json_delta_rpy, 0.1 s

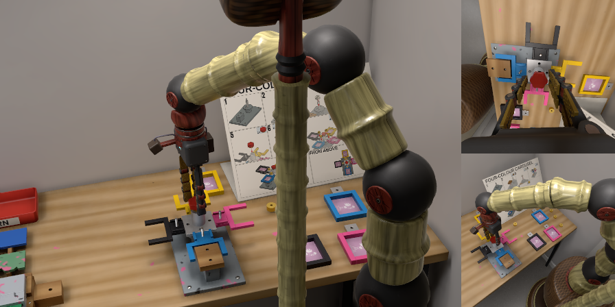R 449 325 136, 1 0 -100, 97 24 1, 50. Camera -799 341 1059, 84 -7 -54, -11 -99 -5

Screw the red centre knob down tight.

{"arm": {"position": {"x": -0.4, "y": -0.1, "z": -0.4}, "rotation": {"roll": -0.2, "pitch": 0.2, "yaw": 12.9}}}
